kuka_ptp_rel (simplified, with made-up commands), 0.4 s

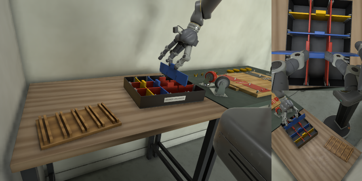R joints 0 43 -7 76 5 83 -54, 694 55 172, -7 39 -92, 98 22 2, 31, tips 0 -29 175, 30 95 176, 0 26 178, -30 108 170. Torso joints 760. Camera -103 379 367, 91 -15 -40, -14 -99 7

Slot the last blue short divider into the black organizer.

PTP_REL {A1 1.85, A2 3.20, A3 -0.40, A4 -4.09, A5 -0.47, A6 1.92, A7 -1.35}
GRIP(16.2)
SET_torso({t1 1.4})
